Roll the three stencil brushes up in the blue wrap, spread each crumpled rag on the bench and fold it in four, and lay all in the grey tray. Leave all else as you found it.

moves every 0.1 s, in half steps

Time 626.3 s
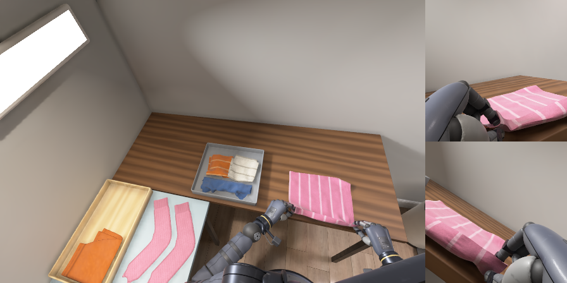C551 R614734315486580559505441581000t516539623i517554624m506545563r490543556l478542551e667693203 L556734332576564514467556424000t513457622i517448624m506455563r490457556l478458551e452711255

hold
hold
hold
hold
hold
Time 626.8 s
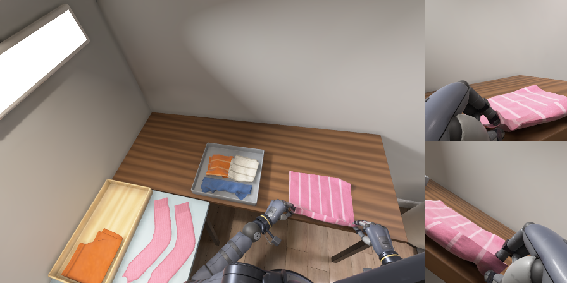C551 R613734314486580559505442581000t516539623i517554624m506545563r490543556l478542551e667693203 L556734332576564514467556424000t513457622i517448624m506455563r490457556l478458551e451711256

R500500502 L500502500
hold
hold
hold
hold
R495502486504500500500e491500484 L502496496504496504500
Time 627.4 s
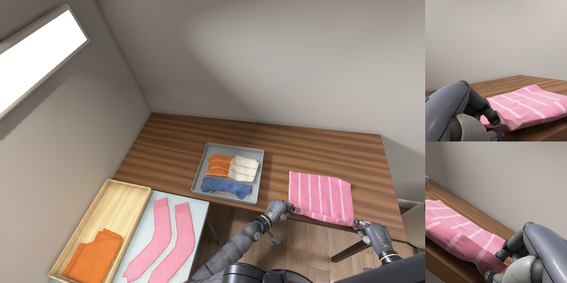C551 R613734314486580559505441581000t516539623i517554624m506545563r490543556l478542551e667693204 L556734332576564514467556424000t513457622i517448624m506455563r490457556l478458551e451711256

R489502474508500500500e481502467 L498498494506492510500
R491502476 L496500494i504524487
L496500498502496504500
hold
Lt506475488
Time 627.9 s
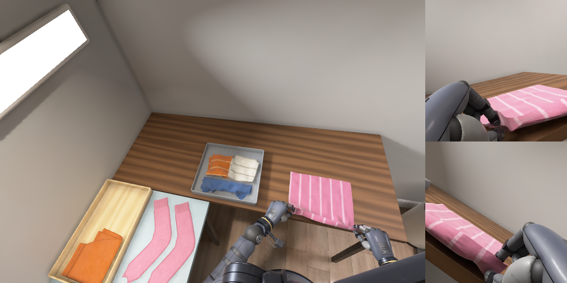C551 R612734311486578561505439579000t516539623i517554624m506545563r490543556l478542551e664694199 L555734332572567519467556424000t513457622i518448624m506455563r490457556l478458551e458715247

hold
hold
Li504524487
L500500500
R498498500 L502498498
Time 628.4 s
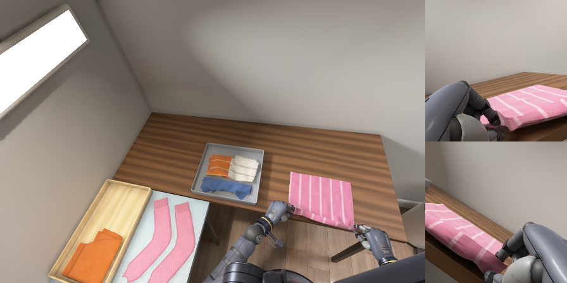C551 R612734311486578561505439579000t516539623i517554624m506545563r490543556l478542551e664694199 L555734331572567519467556424000t513457623i517448624m506455563r490457556l478458551e458715247

L502498498
hold
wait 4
Rt502520492i504480491m500500502r500499502l501499501 Lt505483492i503517492m500500502r500501502l500501501
Rt500506498i501494498m500499507r500500504l501497503 Lt503497499i500504499m500503504r500501504l500501503
Rt499496501i499504501m500497508r500498507l501498505 Lt503508502i499494502m500501509r501503507l501503506
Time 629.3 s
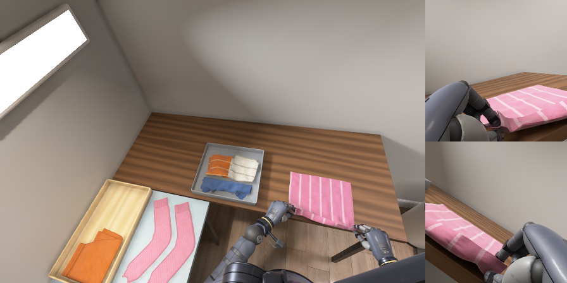C551 R612734311486578561505439579000t516539624i516554625m507544565r490542558l478541552e664694199 L556734331572567519467556424000t512457623i517448624m506456565r490458558l478459552e458715247

Rt499495501i499506501m500499508 Lt503509502i499492502m500500508r500502508l501502507
Rt499495501i499506501m500500505r500499503l500500503 Lt504508501i499492501
Rm500501503r500500502 Lt501504500i499496500m500500502r500500502
Rt500499500i500501500r500500502l500500502 Lt500501500i500499500m500500502r500500501
Rt500497500i500502500r500500502 Lt500502500i500498500
